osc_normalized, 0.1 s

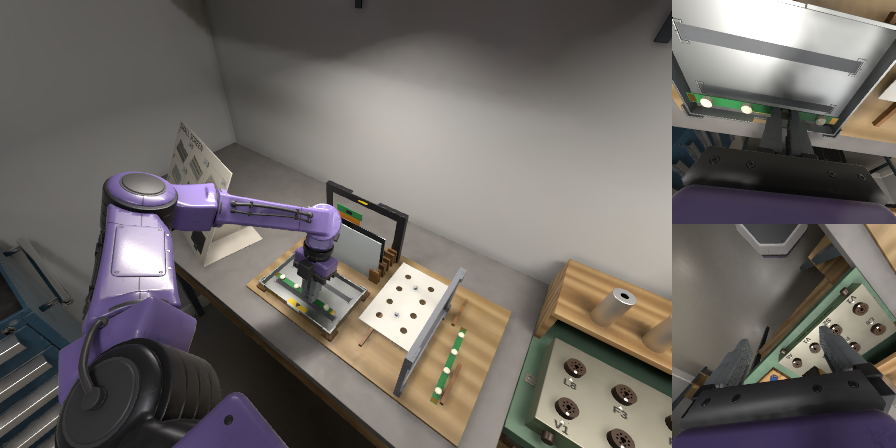R 400 -280 242, 0 0 -100, 57 82 0, 94. L 405 406 54, -27 -2 -96, 7 -100 0, 12. Base. Camera 113 56 701, 55 50 -67, 67 -74 0

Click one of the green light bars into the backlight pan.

[0.000, 0.000, 0.000, 0.000, 0.000, 0.000, -1.00, -0.001, 0.002, -0.011, 0.000, 0.000, 0.000, 1.00, 0.000, 0.000, 0.000]
